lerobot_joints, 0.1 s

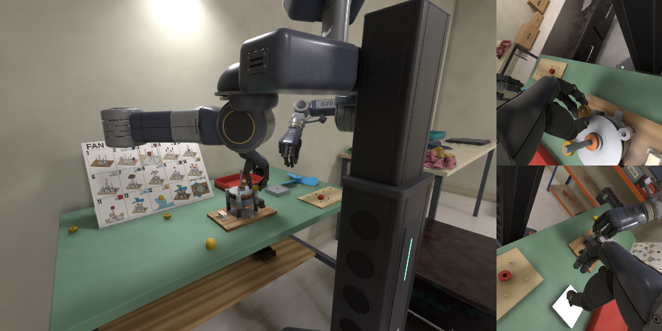R joints 73 96 -91 112 131 -76 -76, 319 -193 151, 0 0 -100, -34 94 0, 40, tips 15 19 124, 24 74 125, 6 74 125, -10 41 66, -21 39 59. L joints 35 88 -92 117 108 -65 -51, 288 29 112, 11 5 -99, 58 81 11, 9, tips 16 -33 123, 27 -64 125, 5 -52 120, -10 -41 61, -21 -39 56. Torso joints 525. Base. Camera -312 503 388, 78 -58 -26, -60 -80 -2
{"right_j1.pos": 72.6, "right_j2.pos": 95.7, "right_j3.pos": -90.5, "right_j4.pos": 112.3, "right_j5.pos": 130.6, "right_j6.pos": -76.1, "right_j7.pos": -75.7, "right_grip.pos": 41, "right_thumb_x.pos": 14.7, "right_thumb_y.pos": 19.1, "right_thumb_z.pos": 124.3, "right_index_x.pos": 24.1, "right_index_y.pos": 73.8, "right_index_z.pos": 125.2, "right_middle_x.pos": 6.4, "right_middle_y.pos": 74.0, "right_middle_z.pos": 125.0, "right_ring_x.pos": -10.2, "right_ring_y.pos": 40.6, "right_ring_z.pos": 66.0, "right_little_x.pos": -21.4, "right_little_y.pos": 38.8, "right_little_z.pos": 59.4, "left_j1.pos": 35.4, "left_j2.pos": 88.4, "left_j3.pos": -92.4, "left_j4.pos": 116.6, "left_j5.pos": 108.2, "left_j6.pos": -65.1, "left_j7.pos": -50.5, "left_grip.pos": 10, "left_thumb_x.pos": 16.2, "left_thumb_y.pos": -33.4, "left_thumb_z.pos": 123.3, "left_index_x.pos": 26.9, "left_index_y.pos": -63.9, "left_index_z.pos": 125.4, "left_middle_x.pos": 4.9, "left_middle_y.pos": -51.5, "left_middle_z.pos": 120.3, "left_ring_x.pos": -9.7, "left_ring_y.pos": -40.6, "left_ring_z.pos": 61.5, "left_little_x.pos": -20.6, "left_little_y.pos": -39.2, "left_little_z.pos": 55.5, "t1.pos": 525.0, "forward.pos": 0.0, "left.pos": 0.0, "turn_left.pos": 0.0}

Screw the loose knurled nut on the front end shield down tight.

{"right_j1.pos": 72.7, "right_j2.pos": 95.4, "right_j3.pos": -90.9, "right_j4.pos": 112.5, "right_j5.pos": 130.2, "right_j6.pos": -75.8, "right_j7.pos": -75.8, "right_grip.pos": 41, "right_thumb_x.pos": 14.8, "right_thumb_y.pos": 19.1, "right_thumb_z.pos": 124.3, "right_index_x.pos": 24.1, "right_index_y.pos": 73.8, "right_index_z.pos": 125.2, "right_middle_x.pos": 6.4, "right_middle_y.pos": 74.1, "right_middle_z.pos": 125.0, "right_ring_x.pos": -10.3, "right_ring_y.pos": 40.5, "right_ring_z.pos": 65.1, "right_little_x.pos": -20.6, "right_little_y.pos": 39.0, "right_little_z.pos": 59.6, "left_j1.pos": 31.7, "left_j2.pos": 87.0, "left_j3.pos": -91.8, "left_j4.pos": 113.0, "left_j5.pos": 112.3, "left_j6.pos": -71.8, "left_j7.pos": -64.6, "left_grip.pos": 0, "left_thumb_x.pos": 20.6, "left_thumb_y.pos": -72.2, "left_thumb_z.pos": 102.5, "left_index_x.pos": 20.2, "left_index_y.pos": -38.4, "left_index_z.pos": 114.3, "left_middle_x.pos": 5.5, "left_middle_y.pos": -46.9, "left_middle_z.pos": 118.2, "left_ring_x.pos": -9.7, "left_ring_y.pos": -40.6, "left_ring_z.pos": 58.5, "left_little_x.pos": -20.6, "left_little_y.pos": -39.0, "left_little_z.pos": 54.1, "t1.pos": 528.0, "forward.pos": -0.1, "left.pos": 0.0, "turn_left.pos": 0.0}
